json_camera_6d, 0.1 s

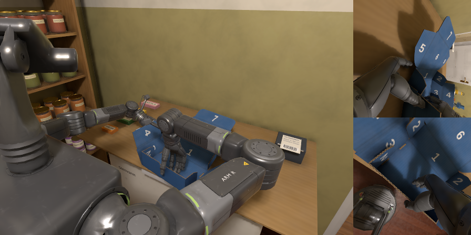R -40 205 775, -27 96 2, 44 10 89, 58, tips 19 30 126, 21 103 125, 2 103 126, -12 107 122, -28 103 103. L -60 72 983, 56 44 -70, -58 -40 -71, 96, tips 15 12 123, 24 -106 124, 7 -107 125, -9 -40 66, -21 -39 60. Base. Camera 1469, 1 -87 -49
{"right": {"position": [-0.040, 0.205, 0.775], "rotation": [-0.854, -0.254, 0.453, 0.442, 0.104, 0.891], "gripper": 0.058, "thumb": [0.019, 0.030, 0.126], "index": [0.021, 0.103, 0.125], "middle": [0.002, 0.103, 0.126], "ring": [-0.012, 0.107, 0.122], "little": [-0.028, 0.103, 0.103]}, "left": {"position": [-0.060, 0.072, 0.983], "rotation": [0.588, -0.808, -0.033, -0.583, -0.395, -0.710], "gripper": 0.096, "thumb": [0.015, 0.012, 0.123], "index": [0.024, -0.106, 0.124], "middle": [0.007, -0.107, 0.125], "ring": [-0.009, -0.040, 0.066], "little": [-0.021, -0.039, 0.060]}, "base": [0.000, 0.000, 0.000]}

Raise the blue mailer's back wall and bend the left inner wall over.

{"right": {"position": [-0.038, 0.217, 0.780], "rotation": [-0.853, -0.258, 0.453, 0.423, 0.165, 0.891], "gripper": 0.042, "thumb": [0.017, 0.044, 0.123], "index": [0.021, 0.103, 0.125], "middle": [0.003, 0.119, 0.124], "ring": [-0.012, 0.107, 0.122], "little": [-0.028, 0.104, 0.103]}, "left": {"position": [-0.036, 0.082, 0.967], "rotation": [0.591, -0.804, -0.057, -0.607, -0.397, -0.688], "gripper": 0.096, "thumb": [0.015, 0.012, 0.123], "index": [0.024, -0.106, 0.124], "middle": [0.007, -0.107, 0.125], "ring": [-0.010, -0.040, 0.067], "little": [-0.020, -0.039, 0.061]}, "base": [0.000, 0.000, 0.000]}
